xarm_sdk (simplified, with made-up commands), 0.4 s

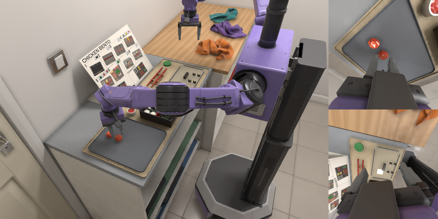R 464 -260 217, 0 0 -100, -93 -37 -1, 94. L 551 395 60, 0 0 -100, -73 -68 0, 31. Base. Camera 34 916 850, 34 -64 -69, -90 -43 -4
right.set_servo_cartesian([464.1, -259.5, 216.8, -179.7, 0.2, -68.4])
right.set_gripper_position(850)
left.set_servo_cartesian([551.0, 395.2, 60.5, -180.0, 0.0, -47.3])
left.set_gripper_position(280)
base.move(0.0, 0.0, 0.0)

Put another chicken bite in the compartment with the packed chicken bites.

right.set_servo_cartesian([464.4, -259.6, 217.0, -179.7, 0.2, -68.4])
left.set_servo_cartesian([551.1, 394.9, 60.1, -179.7, 0.1, -47.2])
left.set_gripper_position(397)
